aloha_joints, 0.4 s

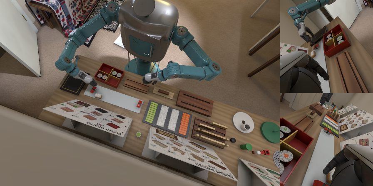R joints 80 37 -47 75 99 -86 -48, 586 -182 72, -9 11 -99, 16 98 9, 19, tips 16 23 124, 15 71 125, 6 43 74. L joints 93 63 -62 123 101 -71 -10, 451 178 137, 0 0 -100, -34 94 0, 23, tips 15 -21 124, 15 -74 125, 6 -43 74. Torso joints 171. Base. Camera 879 235 969, -37 -9 -92, -39 92 7
[1.626, 1.091, -1.085, 2.154, 1.763, -1.240, -0.173, 0.24, 0.015, -0.021, 0.124, 0.015, -0.074, 0.125, 0.006, -0.043, 0.074, 1.391, 0.640, -0.825, 1.316, 1.729, -1.506, -0.832, 0.20, 0.016, 0.023, 0.124, 0.015, 0.071, 0.125, 0.006, 0.043, 0.074, 0.171, 0.000, 0.000, 0.000]

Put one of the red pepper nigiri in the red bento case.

[1.625, 1.091, -1.085, 2.155, 1.764, -1.240, -0.173, 0.23, 0.015, -0.021, 0.124, 0.015, -0.073, 0.125, 0.006, -0.043, 0.074, 1.480, 0.560, -0.875, 1.192, 1.655, -1.570, -1.012, 0.20, 0.015, 0.022, 0.124, 0.015, 0.070, 0.125, 0.006, 0.043, 0.074, 0.171, 0.000, 0.000, 0.000]
